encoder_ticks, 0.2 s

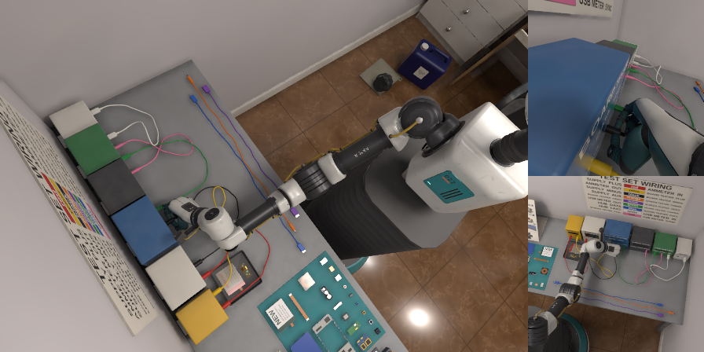R joints 43 12 45 -32 -67 108, 626 -464 30, 41 -6 -91, -14 -99 0, 0, tips 18 35 105, 19 57 107, 7 43 65, -9 40 58, -21 40 53. Torso joints 334. Base. Camera 680 -270 1118, -33 -9 -94, -71 68 18
2532,2184,2559,1688,1289,3279,0,18,35,105,19,57,107,7,43,65,-9,40,58,-21,40,53,334,0,0,2048

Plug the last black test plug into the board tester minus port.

2546,2180,2539,1682,1297,3282,0,20,51,96,22,41,98,7,43,63,-10,41,58,-21,40,53,335,0,0,2048
